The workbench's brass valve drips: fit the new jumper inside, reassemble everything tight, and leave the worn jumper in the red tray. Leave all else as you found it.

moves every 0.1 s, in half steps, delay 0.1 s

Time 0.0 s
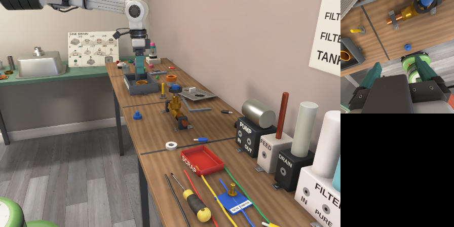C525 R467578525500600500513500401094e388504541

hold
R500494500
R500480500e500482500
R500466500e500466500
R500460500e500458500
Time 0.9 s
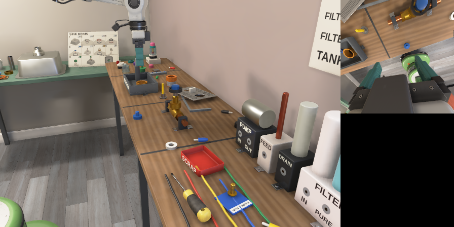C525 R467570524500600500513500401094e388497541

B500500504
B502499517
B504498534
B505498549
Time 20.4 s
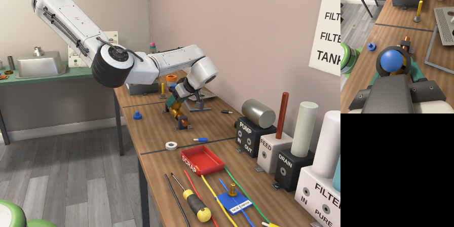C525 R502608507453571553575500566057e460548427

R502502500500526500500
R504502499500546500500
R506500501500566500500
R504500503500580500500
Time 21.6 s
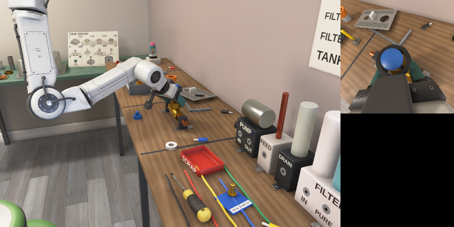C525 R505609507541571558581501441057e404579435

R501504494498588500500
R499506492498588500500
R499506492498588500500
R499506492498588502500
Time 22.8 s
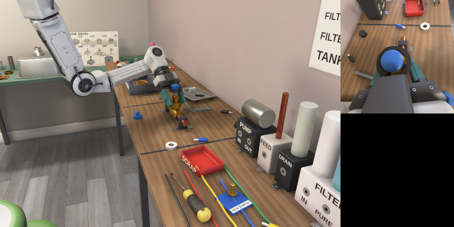C525 R505608502535571439413500450057e415578495

R494500499500564500500
R494500499500544500500
R496500501500526500460
R498500500500512500460
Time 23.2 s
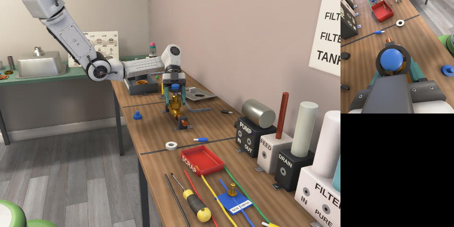C525 R504608502504571429400500495057e427569509

R500500500500502500460
R500500498500500500460
R500500498500500502460
R500500498500500502490
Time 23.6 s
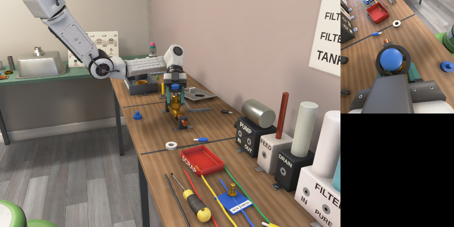C525 R504609502500571429400500500045e428567510

R500500498500496500490
R500500498500486500490
R502500500500472502500
R504500499500454502500
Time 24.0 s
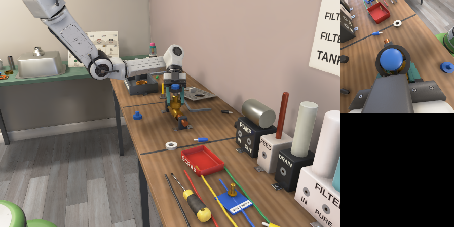C525 R504609502503571429400500497045e427568509

R504500499500436500500
R506500501500422500500
R506500501500414500500
R506498503498412500500
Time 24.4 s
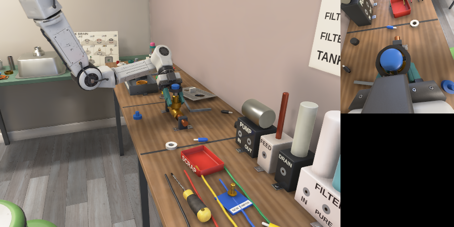C525 R505609503531571437410500456045e416577497

R506498503498412500500
R505498505498410500500
R505498505498410500500
R503498508498412500500
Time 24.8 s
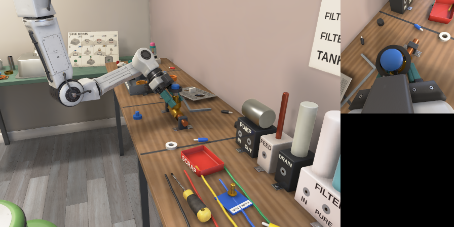C525 R506609504563571468455500411045e405584473

R501498508498412498500e470496397
R501500508500412500500e479490406
R499500506498412500500
R497500506498412500500
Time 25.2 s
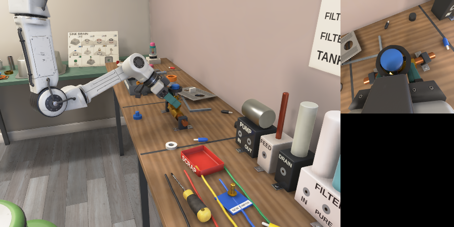C525 R506609505569571512517500401045e398583451

R497500506500412500500e523486443
R495500505500412498500
R495502505500414498500e562482449
R492502503500414500500
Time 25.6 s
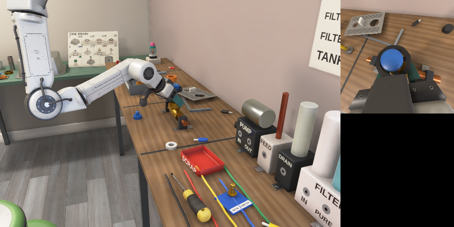C525 R506609506552571547567501425045e402580439

R492502503498414500500
R490502501500414498500
R490502501500412498500
R490502499498412498500
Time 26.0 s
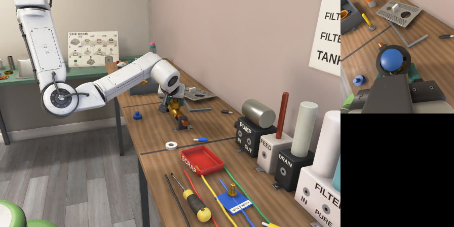C525 R504608507510571570599501486045e422572427

R492502499498414498500
R492500499500420498500
R494500499500432498500
R496500499500452498500
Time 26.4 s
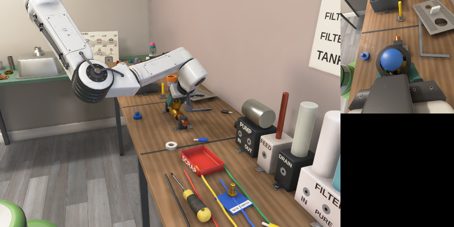C525 R503608507468570563589500545045e450556424

R498500500500472498500
R498500500500486498500
hold
hold
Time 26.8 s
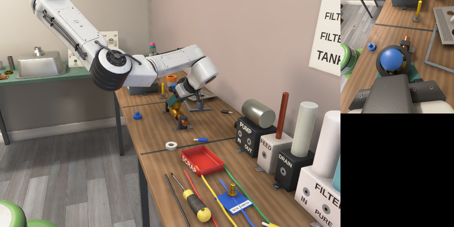C525 R502608507453570553576500566045e459551429

R498500502500500498512
hold
hold
R500500500
hold
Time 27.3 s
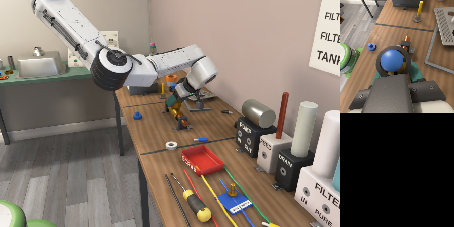C525 R502608507453571553575500566057e459551429

hold
R500498500500504500500
R500498502500512500500
R500500502500524500500
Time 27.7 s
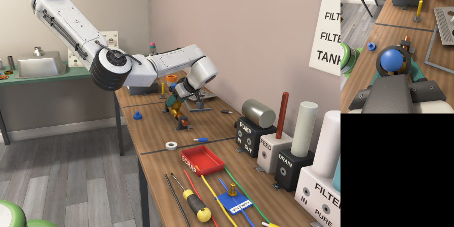C525 R502608507454571553576500565057e459551428

R502502502500544500500
R504502501500564500500
R506500501500578500500e386566477
R506498501500584500500
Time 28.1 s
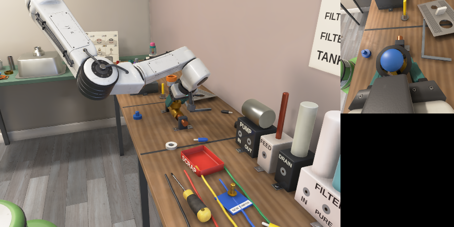C525 R503609507468571562589500546057e447557423

R508498501502586500500
R508500501502588500500
R508500499500588500500e379558558
R508498497498588500500e397542558
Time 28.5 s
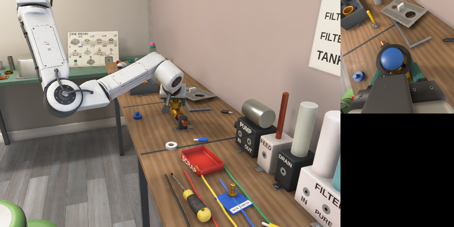C525 R504609507509571570599500487057e420573426

R507500495498588500500e413532562
R505502495500588500500e430528566
R505504495500588500500
R503504494498588500500
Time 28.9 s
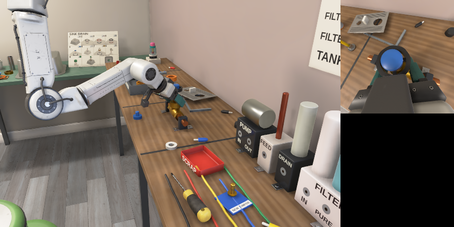C525 R506608506553570547566500425057e401580439

R501504492498588502500
R499504492498588500500
R497506490498588500500
R495506491498590502500
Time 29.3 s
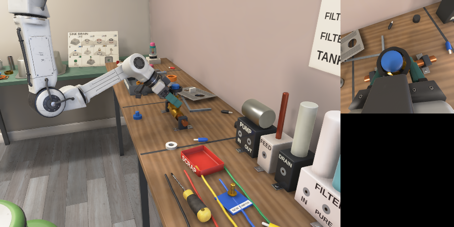C525 R507608505571570507509501400057e398584455

R495506491498590502500
R495506491498590502500
R491504491498588502500
R491502493498588502500e552470618
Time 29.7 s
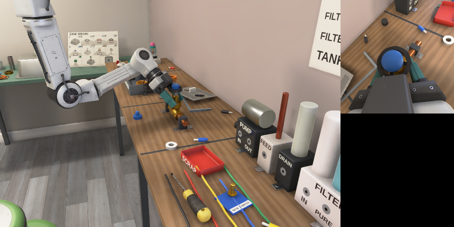C525 R507608504563571468454501411057e406583476

R491502495500588502500e558458617
R490502499500586502500e563452607
R492500497500578500500e566450586
R494500499500566500500
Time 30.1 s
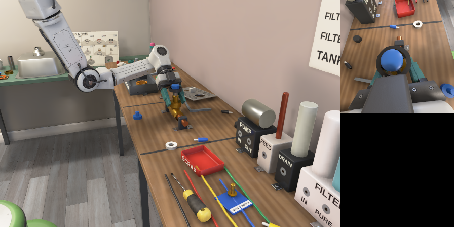C525 R505608502531571437410500456057e418575500

R496500499500546500500
R496500499500528500460
R498500498500512500460
R500500500500504500460
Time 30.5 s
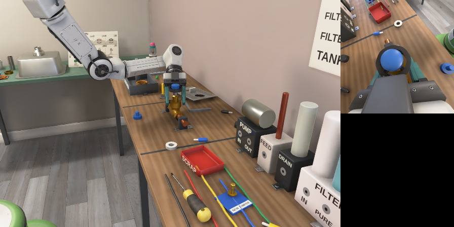C525 R504608502501571429400500499057e428568509

R500500500
R500498500500498500460
R498498500500498500490
R500498500500498500490
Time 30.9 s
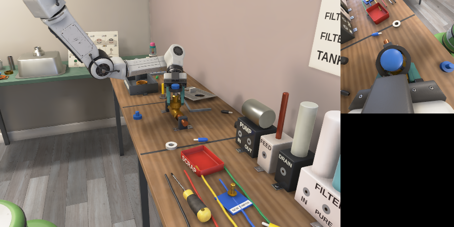C525 R504608502500571429400500500046e429567510

R500498500500490500490
R502498500500476500500
R504498499500454500500
R504498501500436500500
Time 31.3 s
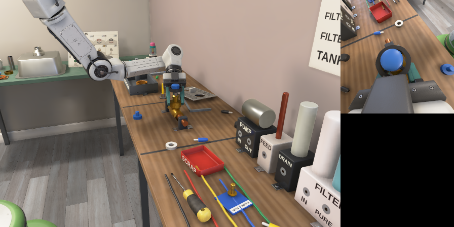C525 R504608502506571429400500492045e426569508

R506498501500422500500
R506498503500416500500
R506498503500412500500
R505498505500412500500
